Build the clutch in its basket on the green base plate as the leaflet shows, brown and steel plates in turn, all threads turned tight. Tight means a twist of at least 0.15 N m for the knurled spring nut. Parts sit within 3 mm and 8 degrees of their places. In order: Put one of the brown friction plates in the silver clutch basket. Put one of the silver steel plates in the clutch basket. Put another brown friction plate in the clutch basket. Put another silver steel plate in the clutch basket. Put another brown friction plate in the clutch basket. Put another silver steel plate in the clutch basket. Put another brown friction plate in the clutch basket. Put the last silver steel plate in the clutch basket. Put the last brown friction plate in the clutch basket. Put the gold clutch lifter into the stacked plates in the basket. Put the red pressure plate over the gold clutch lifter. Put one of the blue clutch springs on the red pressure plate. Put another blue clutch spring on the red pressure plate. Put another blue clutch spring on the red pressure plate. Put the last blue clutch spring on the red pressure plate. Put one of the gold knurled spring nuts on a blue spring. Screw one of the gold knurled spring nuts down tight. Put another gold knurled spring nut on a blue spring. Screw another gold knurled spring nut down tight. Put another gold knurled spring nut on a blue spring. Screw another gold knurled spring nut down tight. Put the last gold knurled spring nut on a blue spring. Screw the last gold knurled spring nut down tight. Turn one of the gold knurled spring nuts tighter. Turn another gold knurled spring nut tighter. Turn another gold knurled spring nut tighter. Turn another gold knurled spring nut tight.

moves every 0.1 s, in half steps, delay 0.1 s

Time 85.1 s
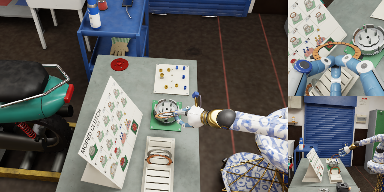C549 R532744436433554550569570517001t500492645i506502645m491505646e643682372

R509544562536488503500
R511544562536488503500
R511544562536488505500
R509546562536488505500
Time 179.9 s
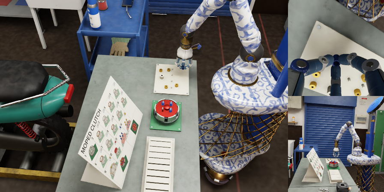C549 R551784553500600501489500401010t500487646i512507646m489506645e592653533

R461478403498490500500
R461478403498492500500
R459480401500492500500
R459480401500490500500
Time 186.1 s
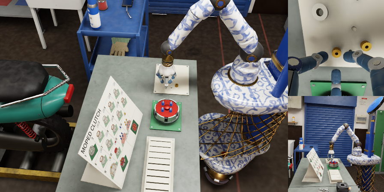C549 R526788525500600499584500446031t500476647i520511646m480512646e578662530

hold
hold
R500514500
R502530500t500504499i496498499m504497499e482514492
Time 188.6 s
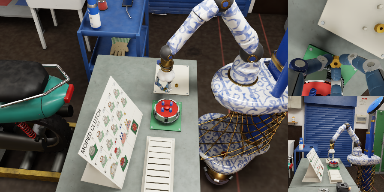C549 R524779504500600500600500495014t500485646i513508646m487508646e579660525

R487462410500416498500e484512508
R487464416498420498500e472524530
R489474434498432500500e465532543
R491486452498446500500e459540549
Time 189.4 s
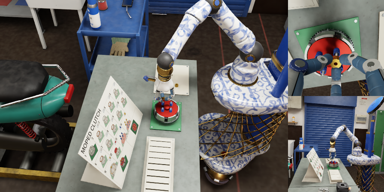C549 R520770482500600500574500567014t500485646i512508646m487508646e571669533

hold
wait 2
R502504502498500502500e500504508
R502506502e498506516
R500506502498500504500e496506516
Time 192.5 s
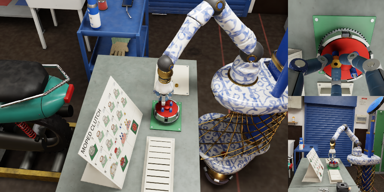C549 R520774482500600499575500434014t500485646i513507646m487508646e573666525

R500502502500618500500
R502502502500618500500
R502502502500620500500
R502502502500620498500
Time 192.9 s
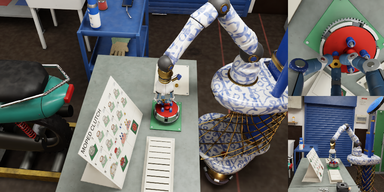C549 R520774482499600499497499400014t500485646i513508646m487508646e576663518

R502502502502620498500
R502502502502620498500
R502502502500620500500
R502502502500620500500
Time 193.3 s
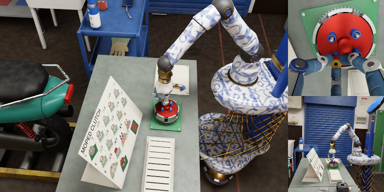C549 R520774482500600500421500439014t500486646i513508646m487508646e578662511

R502502502500618500500
R502502502500618500500
R502502502502620500500
R502502502502620498500
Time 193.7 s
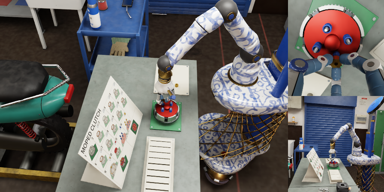C549 R520774482499600499402500521014t500485646i513508646m488508646e580661506

R502502502500620500500
R502502502500620500500e508502478
R502502502502620500500
R502504502502618500500i486492492m510489493
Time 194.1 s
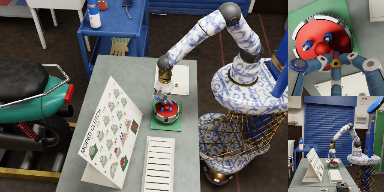C549 R520774482500600499455501589014t500485646i513507646m488508646e582662500

R502504502502618500500
R502502502500620500500
R502502500500620500500
R502504502502620500500i488493494
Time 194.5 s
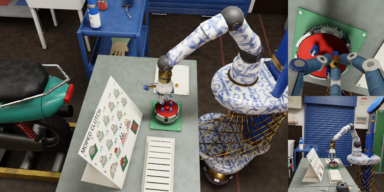C549 R520774482500600500529501596014t500484646i513507646m487507646e585662494

R500504502502616498500
R500504502502604498500
R500504502502590500500e511516456
R502504502502576500500e519530430
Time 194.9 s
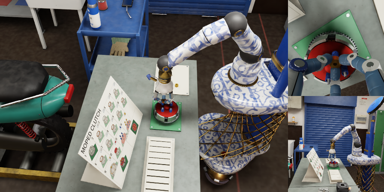C549 R520774482500600499595500533014t500484646i512507646m486506646e586664487

R500502502500546500500e515530440
R500502502500516500500i491491494m513492493
hold
hold
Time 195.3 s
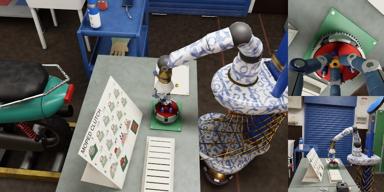C549 R520774482500600499600500497014t500485646i511508646m486506646e589669477

R500500500500500500500
hold
hold
hold
R500502502500496500500t500511495i491492495m511493494
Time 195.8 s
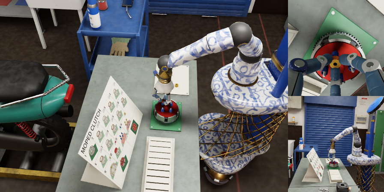C549 R520774482499600499600501496014t500485646i512507646m486506646e590669477

R500502502502488500500t500505498i496497498m505497498e500508490
R500498502502470498500t500499500i501500500m499500500e502506490
R500492502500448498500t500499500i501500500m499501500
R500490502500420500500t500498500i502500500m499501500
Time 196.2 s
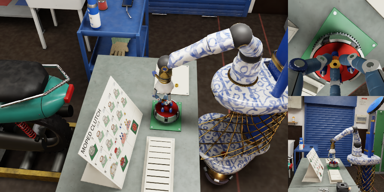C549 R520774482500600500600500507016t500484647i512508646m485506646e590669476

R500492500500398500500t500498500i502501500m499501500
R500496500500386500500t500497499i503502500m498502499
R500498500498384500500
R500498500498384500500t500499500i503502500m499502500
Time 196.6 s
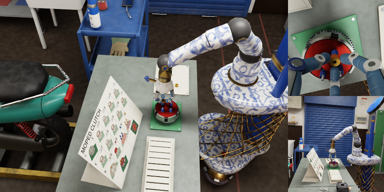C549 R520773482500600500573500569021t500480646i514509646m483508646e589666482

R500498500500384500500i503501500
R500500500500384500500t500500501m500502501
R500500500498384500500
R500500500498384498500t500499500
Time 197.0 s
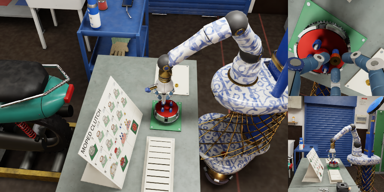C549 R520772482500600500506500600025t500479646i517510646m482510646e587663489

R500498500500384498500
R500498500500386500500
R500500500498386500500
R500500500498384500500
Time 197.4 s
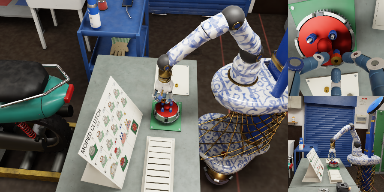C549 R520772482500600500422500563027t500478647i518510646m482511647e585662496

R500498500500384500500
R500498500500384500500
R500500500500384498500
R500500500500386498500
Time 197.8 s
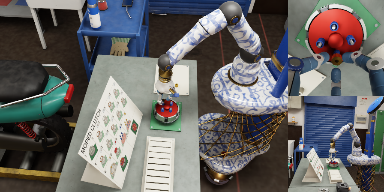C549 R520772482499600500400499493027t500478647i518510646m482511647e583661502

R500500500500386500500
R500500500498384500500
R500500500498384500500
R500498500500384500500
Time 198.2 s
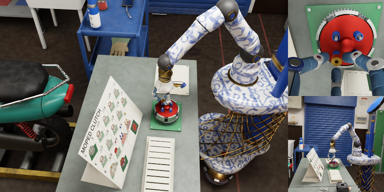C549 R520772482500600500439500421027t500478647i518510646m482511647e581661507

R500498500500384500500
R500500500500386500500
R500500500500386500500
R500500498500384500500
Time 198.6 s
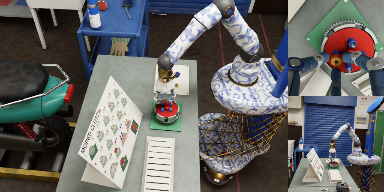C549 R520772482500600500530500404027t500478647i518510646m482511647e578661513

R500500500500384500500
R500500500500384500500
R500498500500384500500
R500500500500384500500
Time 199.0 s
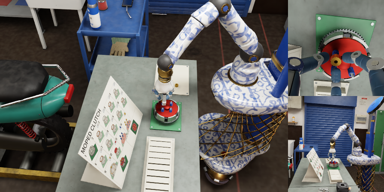C549 R520772482500600500591500459027t500478647i518510646m482511647e576663519

R500504500500386500500
R502506500500386500500
R502508500498392500500e473530554
R498504500498430500500e475530550
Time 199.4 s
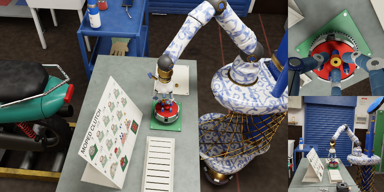C549 R521773482500600500591500542027t500478647i518510646m482511647e573666526

hold
hold
hold
hold
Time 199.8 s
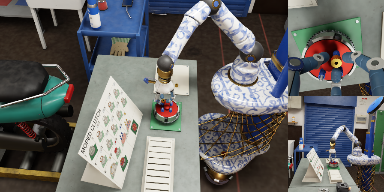C549 R520774482500600500574500568027t500478647i518510646m482511647e570669532

hold
R502502500500502500500t500505500i497498501m505497500
R500504502500504500500e494506508
R500502500500506500500t500505500i496498500e492510512
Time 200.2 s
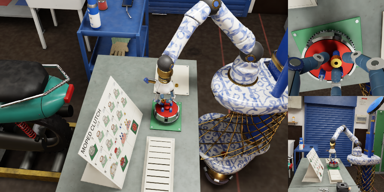C549 R520774482500600500574500567026t500478647i518510646m482511647e570669532

R500500500500508500500t500503499i496498498m504498498e494508510
R500500500500514500500t500506497i492496496m508495496
R500500500500528500500t500506497i492495496m509494495
R500500500500564500500t500507497i491495496m509494495
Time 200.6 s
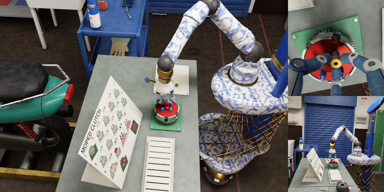C549 R520774482500600500579500562016t500484646i514508646m487508646e569671534

R500500500500598500500m509493495
R500498500502614500500t500508497i490495495m509493495
R500498500502618500500t500509496i489494494m511492494
R500500500500618500500t500510495i488493493m512491493
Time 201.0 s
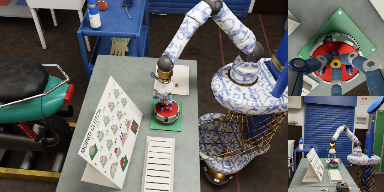C549 R520774482500600500600500504015t500485646i513507646m487508646e571667528

R500498500500618500500i487493493m513491492
R500500502500618500500t500510495
R500500502500618500500m512490492
R500498502500618500500
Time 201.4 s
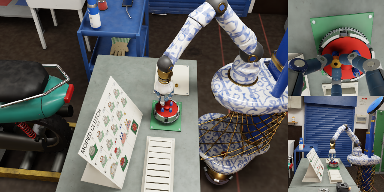C549 R520774482500600500568500426014t500485646i513507646m488508646e574664521

R500498500502618500500
R500500500502616500500
R500500502500616500500
R500498502500618500500
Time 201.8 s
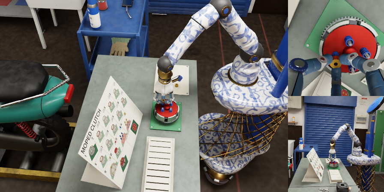C549 R520774482500600500488500401014t500485646i513508646m488508646e577663515

R500500502500618500500
R502500500500618500500
R502498502500618500500
R502500500502616500500
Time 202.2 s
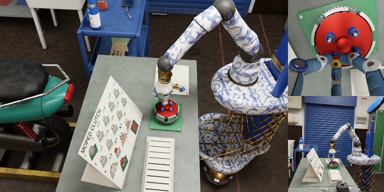C549 R520774482500600500423500436014t500485646i513508646m488508646e579662509

R502500500502616500500
R502500500500618500500
R502500500500618500500
R502500500500618500500
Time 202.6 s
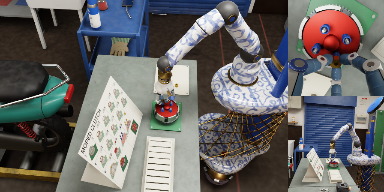C549 R520774482500600500404500527014t500485646i513508646m488508646e581662503

R502500500502616500500
R502500500502616500500
R500500500502618500500i488492493m511489493
R500498500500618502500
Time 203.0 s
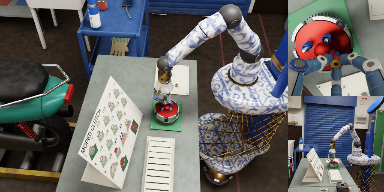C549 R520774482500600500458500591014t500485646i513507646m488508646e583662496

R500498500500618502500
R502500500502618500500
R500500500502616500500
R500500500502616500500
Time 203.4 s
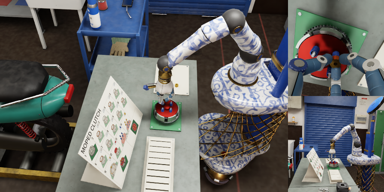C549 R520774482500600500542500591014t500485646i513507646m487507646e585664490

R500500500500618500500
R500500500502618500500e513518456
R500500500502610500500e519530436
R498500500502570500500
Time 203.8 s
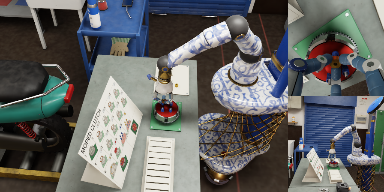C549 R520774482500600500596500527014t500485646i512507646m487507646e588666482

R498498500
hold
hold
R500500502500496500500t500506498i494496497m506495497e504502494
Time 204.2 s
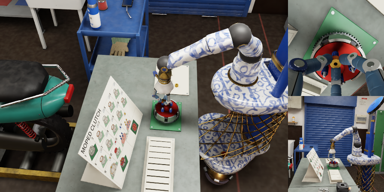C549 R520774481500600500600500496014t500485646i513507646m487507646e589669476

R500498502500488500500t500500501i499500500m501500500e504504490
R500494500500470500500t500499500i501500500m499500500e504502494
R498490500500448500500t500499499i502500499m499501499
R500488500500420500500t500498499i502500499m499501499
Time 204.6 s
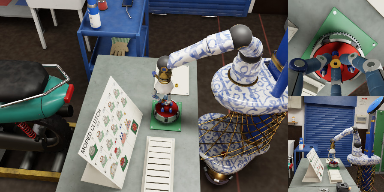C549 R520774481500600500600500506017t500483647i514509646m486508647e590670475

R500492500498396500500t500497500i502501500m498501500
R502498502498386500500i503502500m497502500
R500500502500384500500t500498500i503502500m497502500
R500498500500384500500i502501500
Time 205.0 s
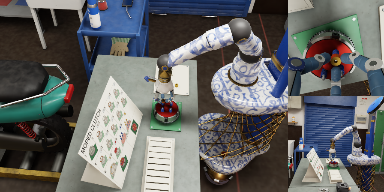C549 R520772482500600500579500561021t500481646i516509646m484509646e589666481

R500498498500384500500t500499500i501501501
R500498500498384498500
R500500500498384498500
R500500500498386500500
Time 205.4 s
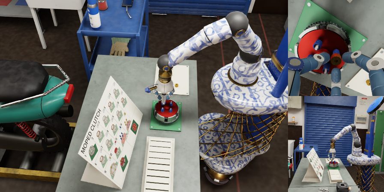C549 R520772482500600500507500600026t500479646i518510646m482511646e587663488

R500500500500386500500
R500498500500384500500
R500500500500384498500
R500500502498384498500
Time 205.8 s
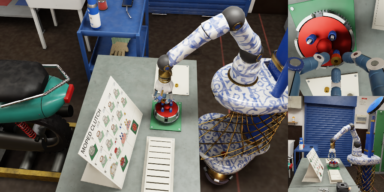C549 R520772482500600500430500571026t500479646i518511647m482511646e585662495

R500500502498384500500
R500500500498386500500
R500498500500386500500
R500498500500384500500
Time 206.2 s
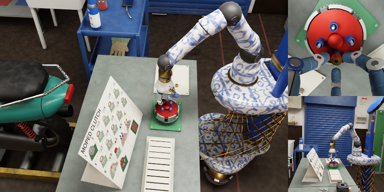C549 R520773482500600500400500494026t500479646i518511647m482511646e583661501

R500500500500384498500
R500500500500384498500
R500500500500384500500
R502500500500384500500
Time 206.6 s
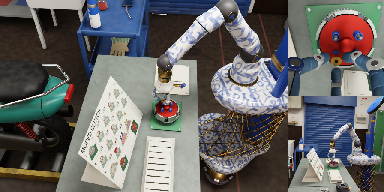C549 R520772482500600500448500415026t500479646i518511647m482511646e581661507

R500500500500386500500
R500500500500386498500
R500498500500384498500
R500500500498384500500
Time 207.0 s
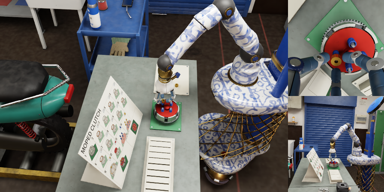C549 R520773482500600500529500404026t500479646i518511647m482511646e578662512

R500500500498384500500
R500500502500384500500
R500500500500384500500
R500502500500384500500
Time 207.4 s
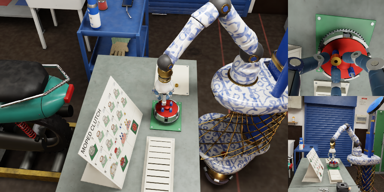C549 R520772482500600500591500459026t500479646i518511647m482511646e576663519

R500504500500386500500
R502506500498386500500
R502508500498392498500e473530556
R500504500500430500500e475528550
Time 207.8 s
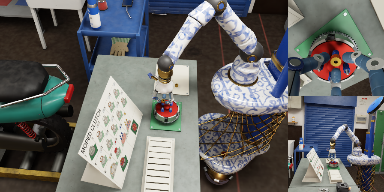C549 R520773482500600500595500532026t500479646i518511647m482511646e573666525

R496500502i501500500
hold
hold
R500502500498502500500t500502500i498499500m501499500
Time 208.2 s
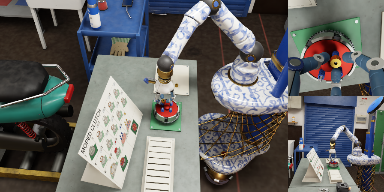C549 R520774482500600500574500567026t500479646i519511647m482511646e570669532

R500502498498504500500t500504500i496498500m503498500e496508508
R502502498500506500500t500504500e494510510
R500500500500508500500t500504500i496498500m503498500e496506508
R500500500500516500500t500501500i498499499e498500502
